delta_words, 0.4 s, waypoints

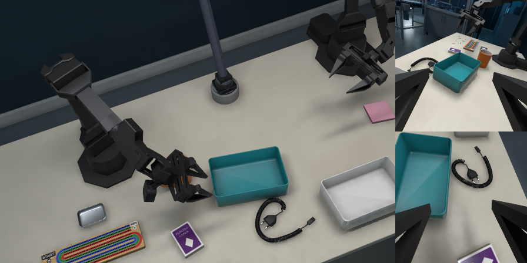R -107 1032 581, 66 75 2, 20 -15 -97, 63. L 292 977 859, -80 20 -56, -59 -17 79, 66. Camera 1214, -10 80 59, 99 12 0

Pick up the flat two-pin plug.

R right 112 down 79 near 26 tipnear 2 ccw 17 tipleft 13 close 8 L right 0
